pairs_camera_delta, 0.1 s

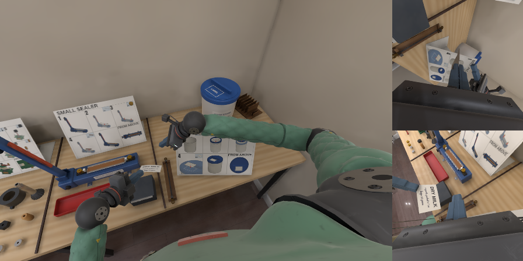R -152 62 733, -70 44 57, 4 -77 64, 0. L -231 177 671, 38 -34 86, -6 -94 -34, 0. Base. Head -20 50. Camera 878, 0 -64 -77

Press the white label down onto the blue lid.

R: position x=+31 y=-43 z=+3 rotation rx=-0.1 ry=+3.2 rz=+3.3 | L: position x=+20 y=-52 z=-7 rotation rx=+0.4 ry=+2.5 rz=+2.7 | base forward=+0 left=+0 turn_left=+0.0
